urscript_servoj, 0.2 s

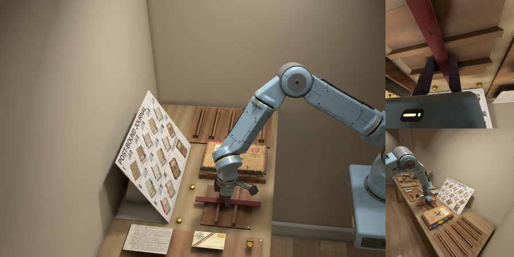R joints 8 54 29 96 -48 46 27, 600 102 30, 0 1 -100, 0 100 1, 31. Torso joints 585. Base. Camera 455 1249 1240, 17 -78 -61, -98 -17 -5
servoj([0.1457, 0.9401, 0.5050, 1.6736, -0.8437, 0.8089, 0.4735])
rq_move(145)
set_torso([0.585])
set_base([0.000, 0.000, 0.0000])

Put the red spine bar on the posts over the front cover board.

rq_move(255)
